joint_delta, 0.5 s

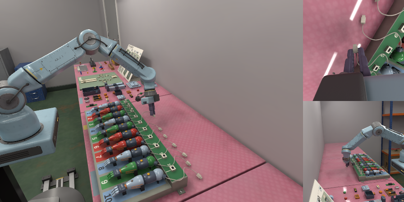R joints -18 60 -30 79 -13 56 30, 665 -70 30, -5 -42 -91, -70 -63 33, 11. Torso joints 512. Base. Camera 360 -822 492, 33 84 -44, 92 -38 -3

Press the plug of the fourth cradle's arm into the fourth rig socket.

R582479595438454675261489 B500500500
